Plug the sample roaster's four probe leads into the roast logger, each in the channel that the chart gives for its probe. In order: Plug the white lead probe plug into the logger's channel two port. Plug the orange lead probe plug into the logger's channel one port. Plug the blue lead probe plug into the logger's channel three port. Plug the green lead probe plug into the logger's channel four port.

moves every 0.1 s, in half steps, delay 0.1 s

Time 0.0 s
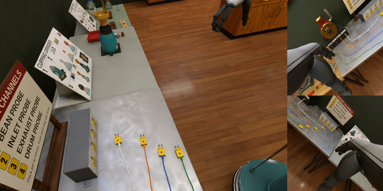C547 R577570405500600500403500476096t515488623i521606624m504606625e661558417 L586563228500600500597500523096t515512623i521394624m504394625e658545187

hold
B501498502
B504492506
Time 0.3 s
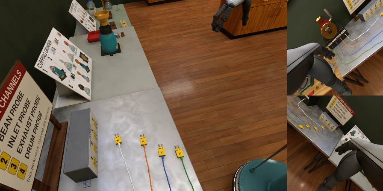C547 R577570405500600500403500476096t515488623i521606624m504606625e661558417 L586563228500600500597500523096t515512623i521394624m504394625e658545187

B507483513
B511475519
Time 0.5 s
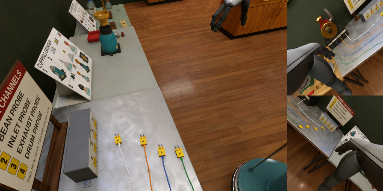C547 R574570406500600500403500475096t515488623i521606624m504606625e659558418 L585563228500600500597500525096t515512623i521394624m504394625e658545188

B515468525
B518461531
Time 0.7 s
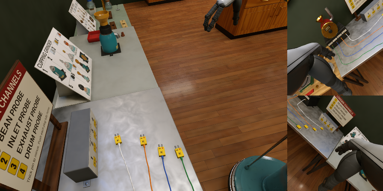C547 R567570408500600500404500472096t515488623i521606624m504606625e653558422 L584563231500600500596500528096t515512623i521394624m504394625e658545192

B521454536
B524449540
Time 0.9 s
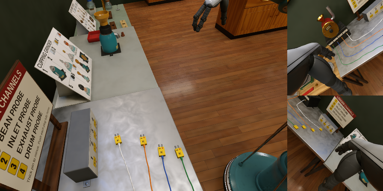C547 R556570410500600500405500467096t515488623i521606624m504606625e642558428 L582563234500600500595500533096t515512623i521394624m504394625e657545199

B526445543
B527442546
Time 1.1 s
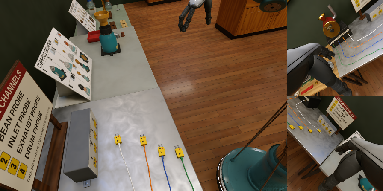C547 R542570412500600500408500461096t515488623i521606624m504606625e627558435 L578563238500600500592500538096t515512623i521394624m504394625e656545207

B529440549
B530438550
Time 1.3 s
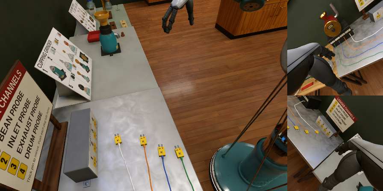C547 R525570414500600500411500455096t515488623i521606624m504606625e609558443 L575563243500600500589500545096t515512623i521394624m504394625e655545217

B530437550
B530438549
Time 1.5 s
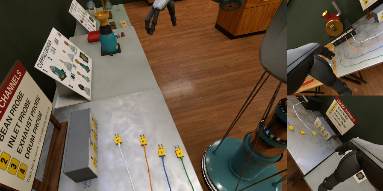C547 R508570413500600500415500448096t515488623i521606624m504606625e589558449 L570563247500600500586500552096t515512623i521394624m504394625e652545228

B529440548
B527443545
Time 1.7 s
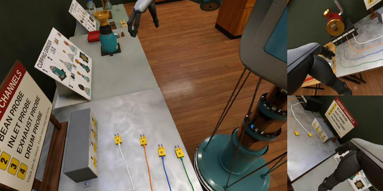C547 R491571413500600500419500442096t515488623i521606624m504606625e569558454 L565563251500600500581500558096t515512623i521394624m504394625e649545238

B525447542
B523452539
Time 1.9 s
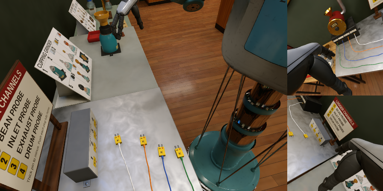C547 R475571410500600500423500436096t515488623i521606624m504606625e550558457 L561563254500600500577500563096t515512623i521394624m504394625e645545247

B520457534
B517464529
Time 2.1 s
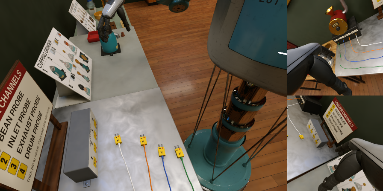C547 R462571407500600500427500432096t515488623i521606624m504606625e534558458 L557563257500600500573500568096t515512623i521394624m504394625e641545255

B513471523
B510478517
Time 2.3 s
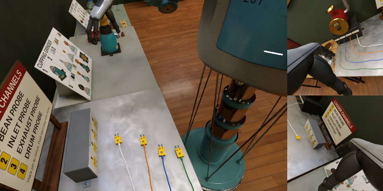C547 R453571405500600500430500429096t515488623i521606624m504606625e521558459 L554563258500600500571500571096t515512623i521394624m504394625e637545260

B506486511
B502494505
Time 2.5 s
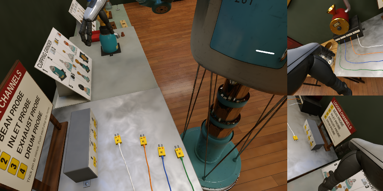C547 R448571403500600500431500427096t515488623i521606624m504606625e514558459 L552563259500600500569500572096t515512623i521394624m504394625e635545264

hold
hold
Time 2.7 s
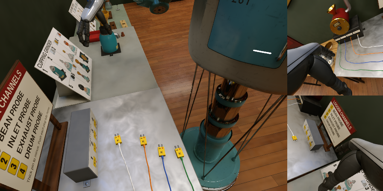C547 R447571403500600500432500427096t515488623i521606624m504606625e511558459 L552563259500600500569500573096t515512623i521394624m504394625e635545265

hold
hold
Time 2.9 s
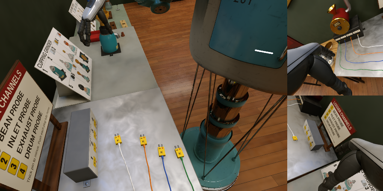C547 R448570403500600500431500427096t515488623i521606624m504606625e512558459 L553563259500600500569500573096t515512623i521394624m504394625e635545265

R503510479t500502501i500498501m500498500
R511520454t500507501i500493501m500492500
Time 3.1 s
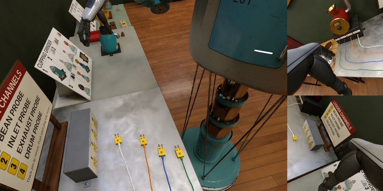C547 R448571403500600500431500427096t515488623i521606624m504606625e512558459 L552563259500600500569500573096t515512623i521394624m504394625e635545265

R516530426500502500500t500511501i500489501m500488500
R517540407500504500500t500512501i500487500m500488500
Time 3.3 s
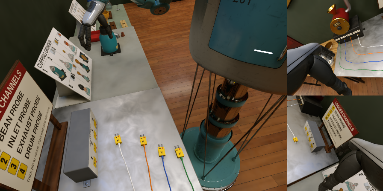C547 R449573397500600500431500427094t515492624i521601625m504602625e511559457 L552563259500600500569500573096t515512623i521394624m504394625e635545265

R518546396501508502500t500512500i500489500m500488500
R520546395501510502500t500512500i500489500m500488500
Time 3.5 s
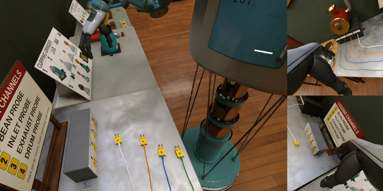C547 R450578386500600501430501429078t515500625i521592625m504594625e509561454 L552563259500600500569500573096t515512623i521394624m504394625e635545265

R522546395501512502500t500511500i500489500m500488500e485538425
R522546395501514502500t500504500i500497500m500499500e494542415
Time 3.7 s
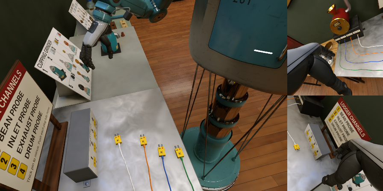C547 R452583375500600501427501432064t515507624i521586626m504586625e506563448 L552563259500600500569500573096t515512623i521394624m504394625e635545265

R520546395501518502500t501515499i500491499m500496499
R521548397502522501500t500503500i500497500m500497500
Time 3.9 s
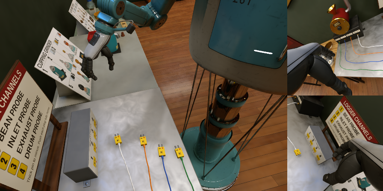C547 R454588364499600502423501436058t515510625i521582625m504584625e505568439 L552563259500600500569500573096t515512623i521394624m504394625e635545265

R521550399502524501500t500501500i500498500m500499500
R519548400503526503500t500511498i500492499m500493499
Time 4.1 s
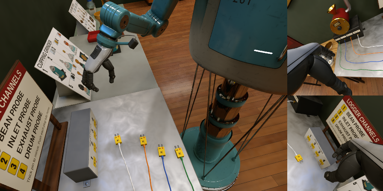C547 R456593353499600503418501443048t516517624i521578625m504581625e505572429 L552563259500600500569500573096t515512623i521394624m504394625e635545265

R518550402503530503500t500499500i500501500m500498500
R517550409503532503500
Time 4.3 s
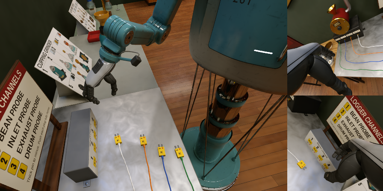C547 R458598342499600505413501451043t515520624i521575625m504579625e507575418 L552563259500600500569500573096t515512623i521394624m504394625e635545265

R515544432503526503500e515502430
R510534458501518504500e497496466
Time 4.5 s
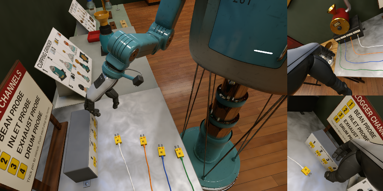C547 R460603333499600506408501461047t515517624i521579625m504579625e509576407 L552563259500600500569500573096t515512623i521394624m504394625e635545265

R502520485e493496489
hold
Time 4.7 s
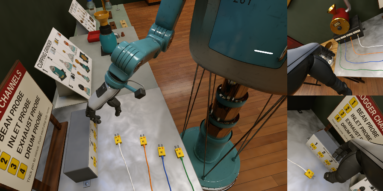C547 R460606330497600507406500467049t515515624i521579625m504579625e509575402 L552563259500600500569500573096t515512623i521394624m504394625e635545265

R500500500500502500500
hold
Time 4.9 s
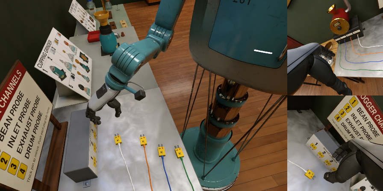C547 R460607330497600507406500467049t515515624i521579625m504579625e509575402 L552563259500600500569500573096t515512623i521394624m504394625e635545265

R500500500500500500500
hold
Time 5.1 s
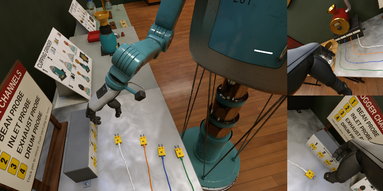C547 R460607329497600507405500468049t515515624i521579625m504579625e509575401 L552563259500600500569500573096t515512623i521394624m504394625e635545265

R499510502e510512497 L500508500e497514503
R500524500e520530491 L500524500e495534505
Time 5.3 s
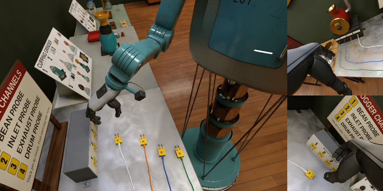C547 R460607330497600507405500467049t515515624i521579625m504579625e509575402 L552563259500600500569500573096t515512623i521394624m504394625e635545265

R502540499e526546487 L500540500e493552506
R500552500e526552489 L499552498e495560505
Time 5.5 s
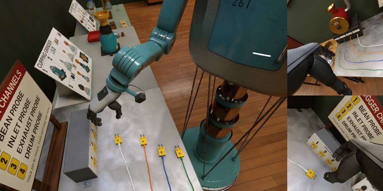C547 R460610330498600507405500467049t515515624i521579625m504579625e511578401 L552567259500600500569500573096t515512623i521394624m504394625e634549265

R500558500e524552490 L498556501e498562507
R500550500e520550491 L498548501e495556503
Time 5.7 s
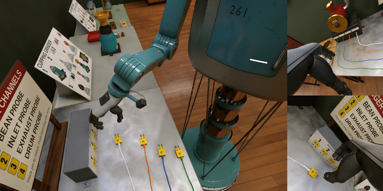C547 R460616330498600507405500467049t515515624i521579625m504579625e514584400 L552573259500600500569500573096t515512623i521394624m504394625e634555266

R500542500500500500500e516548490 L500544500e494552502
R500542500e514548490 L500542500e494552502
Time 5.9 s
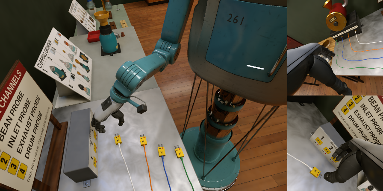C547 R460621330498600507405500467049t515515624i521579625m504579625e516589398 L552578259500600500569500573096t515512623i521394624m504394625e634561267

R500542500e514546490 L500542500e494550500
R500540500e516546490 L500540500e494550500
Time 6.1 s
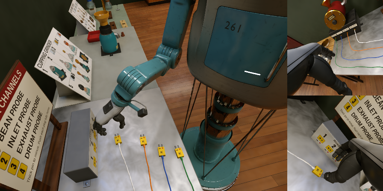C547 R460626330498600507405500467049t515515624i521579625m504579625e517594397 L552582259500600500569500573096t515512623i521394624m504394625e633567267

R500536500e519546487 L500536500e492550500
R500526500e518544483 L500526500e487548497
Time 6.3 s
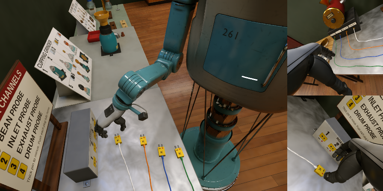C547 R460630330498600507406500467049t515515624i521579625m504579625e519599396 L552586259500600500569500573096t515512623i521394624m504394625e633572267

Re517526485 Le489530499
L501502502
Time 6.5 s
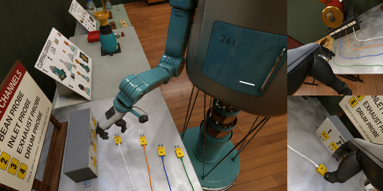C547 R460633330498600507405500467049t515515624i521579625m504579625e521604395 L552589259500600500569500573096t515512623i521394624m504394625e631577267

hold
hold
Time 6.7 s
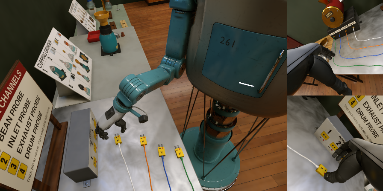C547 R460632330498600507406500467049t515515624i521579625m504579625e522605394 L552588259500600500569500573096t515512623i521394624m504394625e631578267

hold
R501528498t500503500i500497500m500497500e488502518
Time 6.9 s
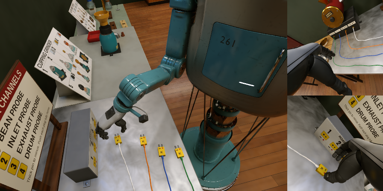C547 R460632330498600507405500467049t515515624i521579625m504579625e522605394 L552589259500600500569500573096t515512623i521394624m504394625e631578267

R503554497500498500500t500505500i500495500m500495500e476502533
R502560499e472500534 L500500500
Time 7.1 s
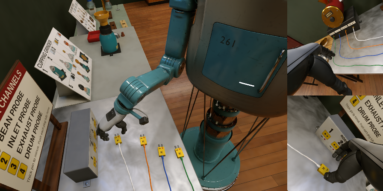C547 R460636329498600507406500467047t515516624i521578625m504578625e521605395 L552589259500600500569500573096t515512623i521394624m504394625e631578267

R500550500t500504500i500495500m500495500e474498527
R500536500t500504500i500495500m500495500e480498520
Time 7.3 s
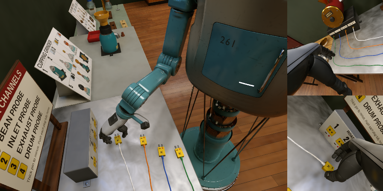C547 R460642329497600507406500466041t515519624i521575625m504574625e518605398 L552589259500600500569500573096t515512623i521394624m504394625e631578267

R500524500t500504500i500495500m500495500e485498512
R500512500t500504500i500495500m500495500e486498510
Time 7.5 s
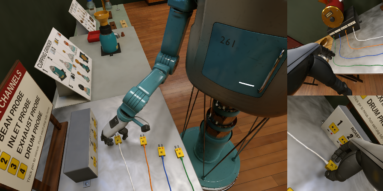C547 R461645329498600507406500467036t516521624i521572625m504571625e516604400 L552589259500600500569500573096t515512623i521394624m504394625e631578267

R500506500t500504500i500495500m500495500e486496508
Rt499504500i500495500m500495500e486496508
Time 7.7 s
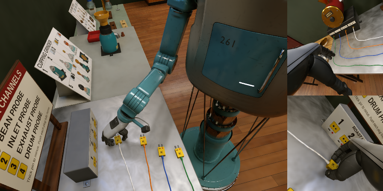C547 R460646329497600507406500467031t516523624i521569625m504568625e514604401 L552589259500600500569500573096t515512623i521394624m504394625e631578267

Rt499504500i500495500m500495500
R501502502t500505500i500495500m500495500e486496508
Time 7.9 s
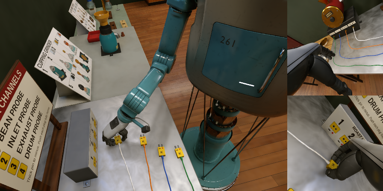C547 R460646329497600507406500467026t515525625i521567625m504565625e513604402 L552589259500600500569500573096t515512623i521394624m504394625e631578267

R501496502t500505500i500495500m500495500e483496506
R500478500t500500499i500495500m500501500e486496504
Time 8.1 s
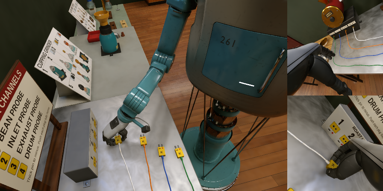C547 R461646329497600507406500466022t515527625i521565626m504564626e512603403 L552589259500600500569500573096t515512623i521394624m504394625e631578267

R501456498500496500500t501511497i500494498m500497498e487496499
R502438493500478500500t502522493i499488496m500494497e475492509
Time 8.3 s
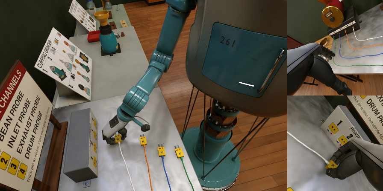C547 R461643329498600507406500466023t515526625i521563626m504564626e510603403 L552589259500600500569500573096t515512623i521394624m504394625e631578267

R501434489500458500500t503531489i499483493m500490496
R499448490500444500500
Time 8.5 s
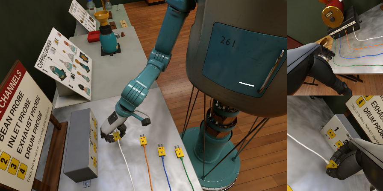C547 R461636328497600506410500457020t515528624i521563625m504563625e508602404 L552589259500600500569500573096t515512623i521394624m504394625e631578267

R499468490500436500500i499482493m501490496
R499482490499434498500
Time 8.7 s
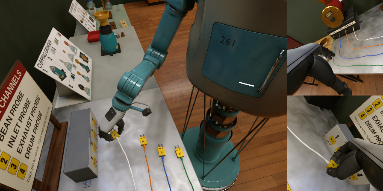C547 R461632327495600506421500438019t515529624i521563625m504563625e503601407 L552589259500600500569500573096t515512623i521394624m504394625e631578267

R499488490499432498500
R497494490499432498500
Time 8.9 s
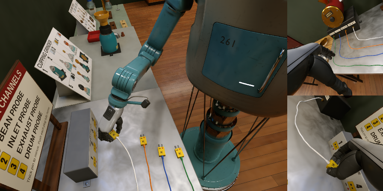C547 R461630326494600505438500421019t515529624i520563625m504563625e498598411 L552589259500600500569500573096t515512623i521394624m504394625e631578267

R494498491499434498500
R491504490498434499500
